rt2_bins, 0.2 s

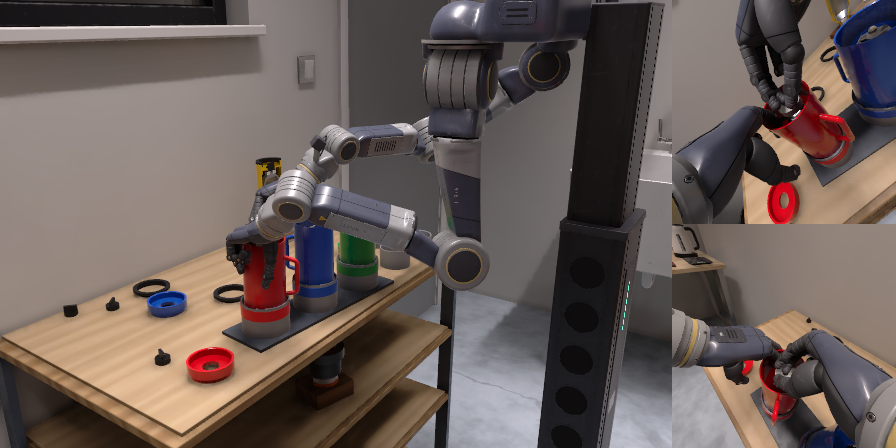R 431 306 223, -20 49 -85, 87 48 7, 6, tips 15 36 124, 23 57 126, 6 56 125, -10 40 66, -21 40 60. L 422 363 161, 16 0 -99, -96 21 -16, 54, tips 15 -12 125, 24 -81 126, 6 -82 126, -10 -40 66, -21 -39 60. Base. Camera -345 1141 615, 56 -77 -31, -81 -59 -1

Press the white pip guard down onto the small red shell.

0 128 128 126 128 128 128 238 128 128 128 128 128 128 128 128 128 128 128 128 128 128 128 128 128 128 128 128 128 111 128 128 128 128 128 128 128 128 128 128 128 128 128 128 128 128 128 128
